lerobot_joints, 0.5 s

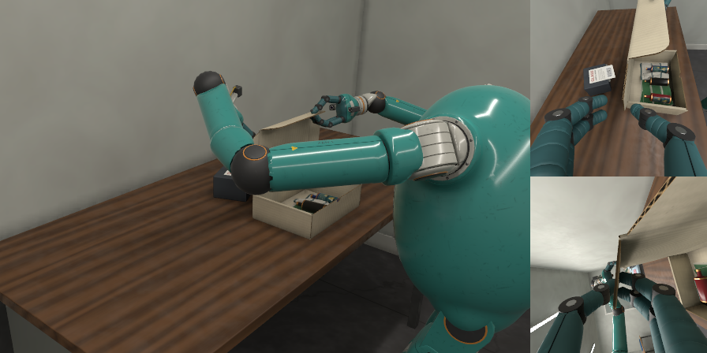R joints 29 59 -10 110 -56 40 -47, 499 -162 281, 42 91 -7, -16 0 -99, 0, tips 0 -9 146, 12 7 146, -12 5 146. L joints 72 61 -37 88 -73 73 -139, 556 145 270, 17 -68 -71, -98 -11 -14, 31, tips 0 25 146, 12 -23 146, -12 -23 146. Torso joints 473. Base. Camera -263 1205 704, 52 -76 -38, -82 -58 3
{"right_j1.pos": 29.2, "right_j2.pos": 58.5, "right_j3.pos": -9.6, "right_j4.pos": 109.7, "right_j5.pos": -55.9, "right_j6.pos": 39.6, "right_j7.pos": -47.2, "right_grip.pos": 0, "right_thumb_x.pos": 0.0, "right_thumb_y.pos": -9.4, "right_thumb_z.pos": 145.8, "right_index_x.pos": 11.5, "right_index_y.pos": 7.1, "right_index_z.pos": 146.2, "right_middle_x.pos": -11.5, "right_middle_y.pos": 4.6, "right_middle_z.pos": 145.6, "left_j1.pos": 71.7, "left_j2.pos": 60.6, "left_j3.pos": -37.4, "left_j4.pos": 87.8, "left_j5.pos": -72.6, "left_j6.pos": 73.2, "left_j7.pos": -138.8, "left_grip.pos": 25, "left_thumb_x.pos": 0.0, "left_thumb_y.pos": 25.1, "left_thumb_z.pos": 145.5, "left_index_x.pos": 11.5, "left_index_y.pos": -23.4, "left_index_z.pos": 146.2, "left_middle_x.pos": -11.5, "left_middle_y.pos": -23.5, "left_middle_z.pos": 146.2, "t1.pos": 473.2, "forward.pos": 0.0, "left.pos": 0.0, "turn_left.pos": 0.0}

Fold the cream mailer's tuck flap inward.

{"right_j1.pos": 24.8, "right_j2.pos": 34.9, "right_j3.pos": 1.1, "right_j4.pos": 99.0, "right_j5.pos": -54.7, "right_j6.pos": 54.1, "right_j7.pos": -98.9, "right_grip.pos": 0, "right_thumb_x.pos": 0.0, "right_thumb_y.pos": 7.2, "right_thumb_z.pos": 138.4, "right_index_x.pos": 11.5, "right_index_y.pos": -3.3, "right_index_z.pos": 142.0, "right_middle_x.pos": -11.5, "right_middle_y.pos": 0.2, "right_middle_z.pos": 143.9, "left_j1.pos": 71.8, "left_j2.pos": 60.6, "left_j3.pos": -37.4, "left_j4.pos": 87.7, "left_j5.pos": -72.6, "left_j6.pos": 73.3, "left_j7.pos": -138.8, "left_grip.pos": 25, "left_thumb_x.pos": 0.0, "left_thumb_y.pos": 24.9, "left_thumb_z.pos": 145.9, "left_index_x.pos": 11.5, "left_index_y.pos": -23.7, "left_index_z.pos": 146.3, "left_middle_x.pos": -11.5, "left_middle_y.pos": -23.7, "left_middle_z.pos": 146.2, "t1.pos": 473.1, "forward.pos": -0.1, "left.pos": -0.1, "turn_left.pos": 0.0}
